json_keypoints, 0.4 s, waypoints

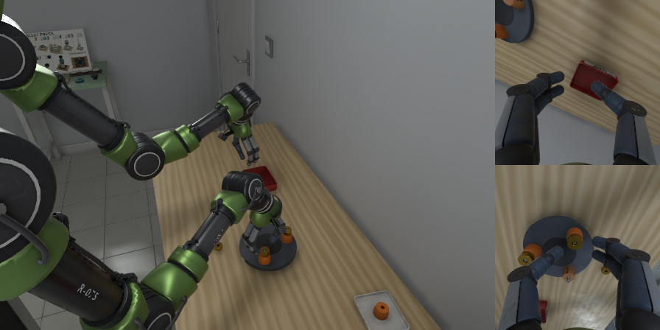R 529 17 98, -4 0 -100, -100 -9 4, 43, tips 0 -30 145, 12 30 146, -12 29 147. L 638 325 162, 11 -19 -98, -13 97 -20, 40, tips 0 29 146, 12 -28 146, -12 -28 146. Base. Camera 204 -535 817, 37 73 -58, 89 -46 -2
{"right": {"points": [533.3, 16.7, 218.0, 559.9, 19.5, 96.9, 497.6, 13.8, 99.3], "thumb": [0.0, -30.3, 145.4], "index": [11.5, 29.6, 146.3], "middle": [-11.5, 29.1, 146.6]}, "left": {"points": [625.1, 348.1, 278.9, 634.1, 354.5, 155.7, 641.9, 296.4, 167.8], "thumb": [0.0, 29.4, 145.5], "index": [11.5, -27.6, 146.4], "middle": [-11.5, -27.6, 146.4]}, "base": [0.0, 0.0, 0.000]}

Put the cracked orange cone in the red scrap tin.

{"right": {"points": [634.2, -132.3, 218.2, 662.7, -135.6, 97.6, 600.8, -129.0, 98.8], "thumb": [0.0, -30.1, 145.4], "index": [11.5, 29.3, 146.2], "middle": [-11.5, 29.2, 146.6]}, "left": {"points": [599.0, 248.1, 253.5, 609.8, 262.1, 131.0, 587.5, 205.6, 137.8], "thumb": [0.0, 30.1, 145.6], "index": [11.5, -28.2, 146.4], "middle": [-11.5, -28.2, 146.4]}, "base": [-0.1, -0.1, 0.000]}
